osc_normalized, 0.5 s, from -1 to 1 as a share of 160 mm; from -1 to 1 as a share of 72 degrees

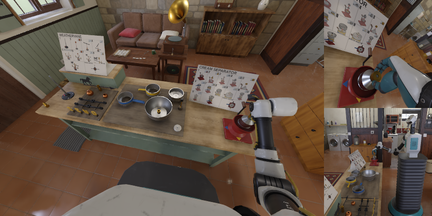R 516 -456 192, 0 1 -100, 85 -53 -1, 25, tips 15 28 124, 24 68 125, 6 67 125, -10 41 57, -21 40 52. Base. Camera 72 6 733, 61 11 -79, 17 -99 -1

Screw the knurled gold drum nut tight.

[0.004, 0.000, 0.005, -0.006, -0.003, -0.765, 0.79, 0.000, 0.000, 0.000, 0.000, 0.000, 0.000, 0.000, 0.000, 0.000, -0.005, 0.009, -0.009, -0.003, 0.008, -0.009, 0.000, 0.000, 0.000]
